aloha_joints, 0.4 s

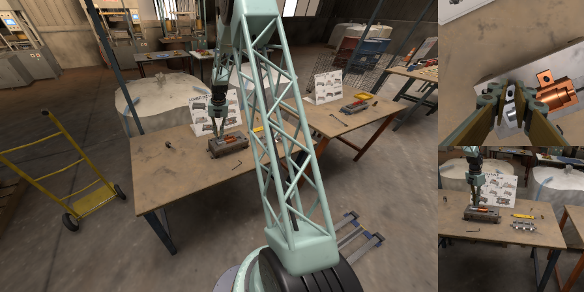R joints 13 45 96 0 39 17, 828 -187 117, 0 0 -100, -51 -86 0, 15. Torso joints 189. Base. Camera 56 174 775, 67 -32 -67, -43 -90 0
[0.232, 0.784, 1.683, 0.003, 0.675, 0.301, 0.08, 0.189, 0.000, 0.000, 0.000]

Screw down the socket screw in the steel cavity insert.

[0.225, 0.784, 1.683, 0.006, 0.676, -0.259, 0.08, 0.189, 0.000, 0.000, 0.000]
